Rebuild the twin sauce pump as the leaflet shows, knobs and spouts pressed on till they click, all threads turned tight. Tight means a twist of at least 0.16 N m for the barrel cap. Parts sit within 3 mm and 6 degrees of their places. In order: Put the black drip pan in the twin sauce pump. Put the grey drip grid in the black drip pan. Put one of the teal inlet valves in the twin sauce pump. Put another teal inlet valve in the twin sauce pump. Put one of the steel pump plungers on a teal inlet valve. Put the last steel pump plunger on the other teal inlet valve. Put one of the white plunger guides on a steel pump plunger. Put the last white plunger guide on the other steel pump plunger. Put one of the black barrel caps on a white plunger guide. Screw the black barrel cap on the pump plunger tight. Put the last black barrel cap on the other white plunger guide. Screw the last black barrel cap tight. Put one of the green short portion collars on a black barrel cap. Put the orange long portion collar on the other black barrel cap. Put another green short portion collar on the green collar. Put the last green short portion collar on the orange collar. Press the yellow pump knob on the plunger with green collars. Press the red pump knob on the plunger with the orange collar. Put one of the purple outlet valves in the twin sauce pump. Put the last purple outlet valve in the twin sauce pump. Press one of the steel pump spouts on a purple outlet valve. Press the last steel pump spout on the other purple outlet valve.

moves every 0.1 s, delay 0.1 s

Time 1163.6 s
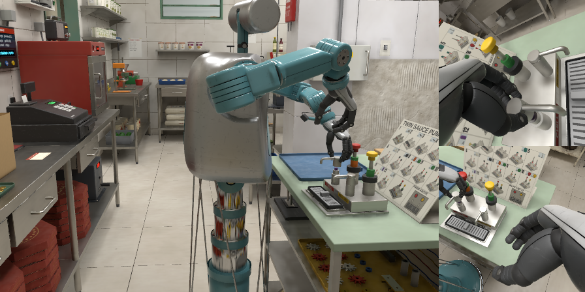C513 R576548529464583543593533514040t515519625i521574625m504574625e507519475 L608594608500600500428500569021t515471624i524435625m505434625e587542698

L498504502
L499505501
L501506500
L501506500
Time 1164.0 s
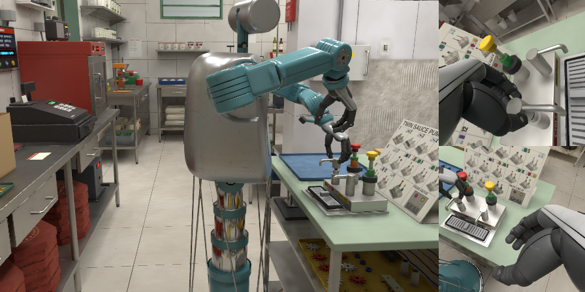C513 R576548529464583543593533514040t515519625i521574625m504574625e507519475 L608596608501600498428502569021t515471624i524435625m505434625e586544699

L500506500
L500506500
L500505500
L500505500
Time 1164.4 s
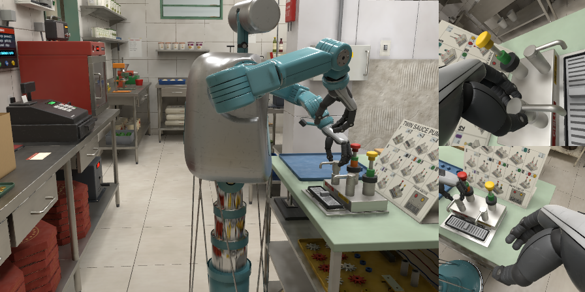C513 R576548529464583543593533514040t515519625i521574625m504574625e507519475 L608598608501600498428502569021t515471624i524435625m505434625e586545699

L500504500
hold
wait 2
L500500500
L500502500499499500500
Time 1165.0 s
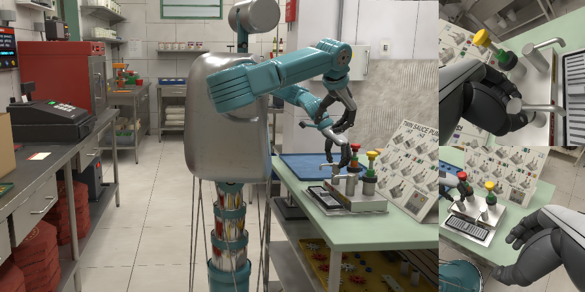C513 R576548529464583543593533514040t515519625i521574625m504574625e507519475 L608600608501600498428502569021t515471624i524435625m505434625e586546699

L500505500
L500505500
L500505500
L500506500
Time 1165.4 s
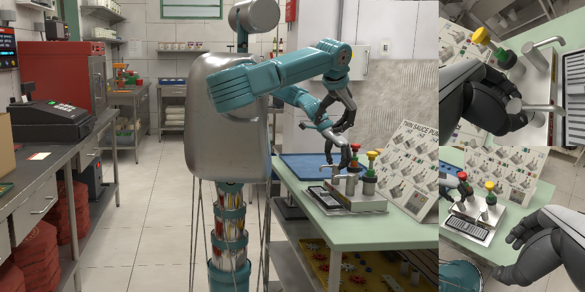C513 R576548529464583543593533514040t515519625i521574625m504574625e507519475 L608601608501600497427503568021t515471624i524435625m505434625e585547699

L500507501
L500509501
L500511501
L500511500
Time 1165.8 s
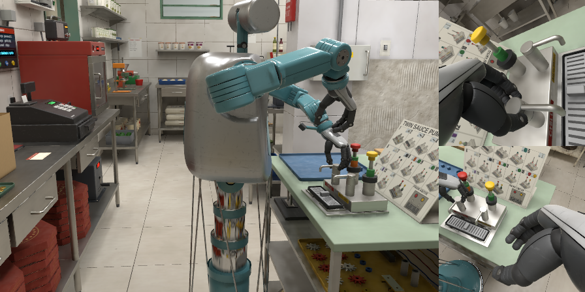C513 R576548529464583543593533514040t515519625i521574625m504574625e507519475 L608602608502600497427503569020t516471624i524435625m505435625e585548699

L501500500500500500500
L500499500
hold
hold
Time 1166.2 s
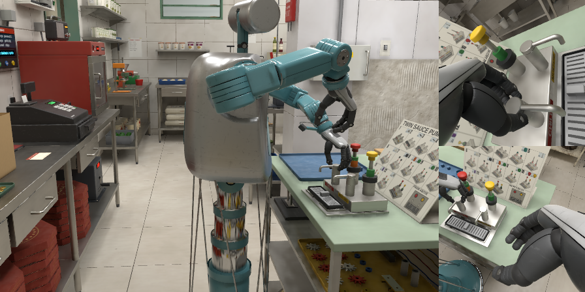C513 R576548529464583543593533514040t515519625i521574625m504574625e507520475 L608602608502600497427504568020t516471624i524436625m505435625e585548699

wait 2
Lt502473490
L500500500501500501500t501487496i499507498m501506497
Lt500501500i500499500m500501500
Lm500499500
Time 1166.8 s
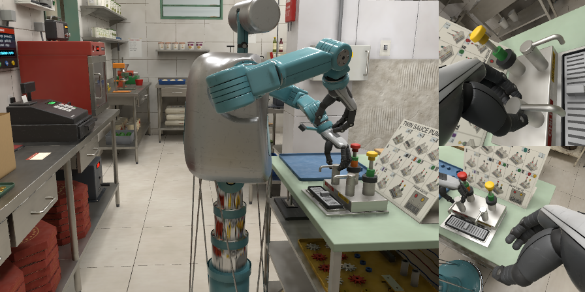C513 R576548529464583543593533514040t515519625i521574625m504574625e507519475 L608602608501600498427503568022t516472624i524435625m506435625e585548699

Lt500501500i500498500m499498500
Lt500501500i500498500m500498500
Lt500503500i500497500m500497500
Lt500507500i500493500m501493500
Li500495500
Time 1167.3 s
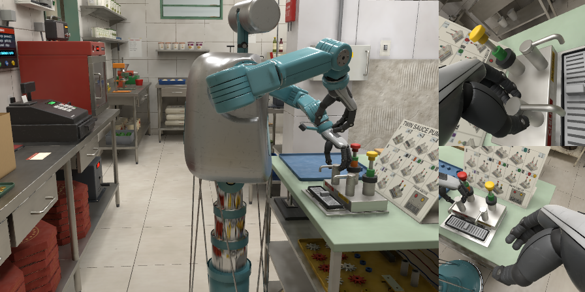C513 R576548529464583543593533514040t515519625i521574625m504574625e507519475 L608602608501600498427502568031t516476624i524430625m505430625e585548699

Lt500504500m501497500
hold
hold
L500490501
L500479501
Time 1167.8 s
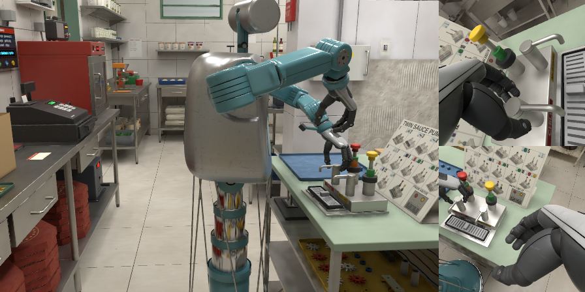C513 R576548529464583543593533514040t515519625i521574625m504574625e507519475 L608601608501600498427502568038t516480624i524427625m506427625e585547699

L500465502
L499455504
L498451510e504468510
L497453517t500502500i499497500m500497500
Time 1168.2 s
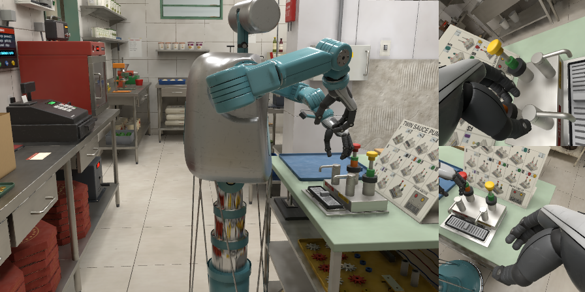C513 R576548529464583543593533514040t515519625i521574625m504574625e507519475 L608586609501600497427503568038t516480624i524427625m506427625e587537702

L495461528501500500500t500508500i499491500m500491500
L493473537t500512500i500488500m500487500
L492488544501500501500
L491500547i500495500m500495500
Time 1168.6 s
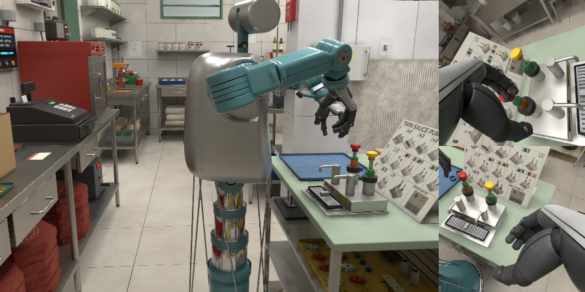C513 R576548529464583543593533514040t515519625i521574625m504574625e507519475 L605571622502600498427502569057t515489624i524417625m506416625e580529716

L492509541501500501500
L494513531501500501500
L497514518
L499512508
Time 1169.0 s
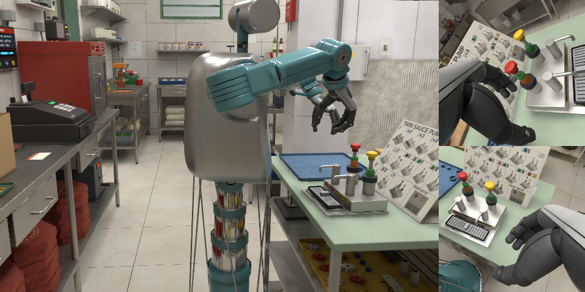C513 R576548529464583543593533514040t515519625i521574625m504574625e507519475 L602575638500600499427501568063t515492624i524414625m506414625e568530727

L499507503
L500503501
hold
hold
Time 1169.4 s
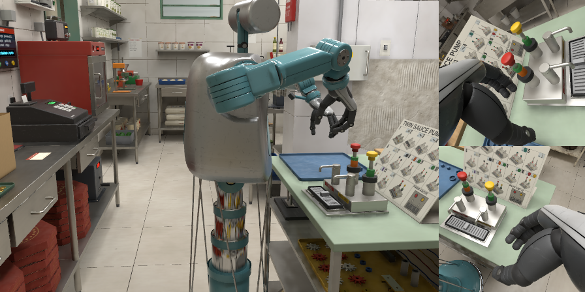C513 R576548529464583543593533514040t515519625i521574625m504574625e507519475 L602577640500600499427501569063t515492624i524414625m506414625e567531728

hold
hold
hold
hold
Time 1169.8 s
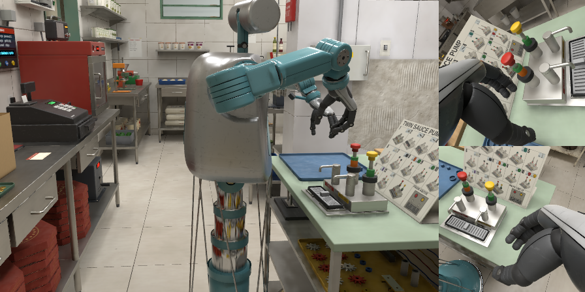C513 R576548529464583543593533514040t515519625i521574625m504574625e507519475 L602577639500600499427501569063t515492624i524414625m506414625e567531728

hold
hold
hold
hold
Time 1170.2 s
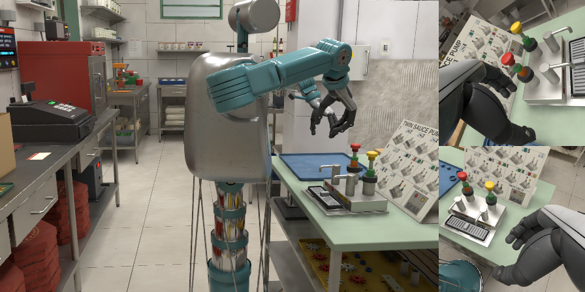C513 R576548529464583543593533514040t515519625i521574625m504574625e507519475 L602577639500600499427501569063t515492624i524414625m506414625e567531728

done
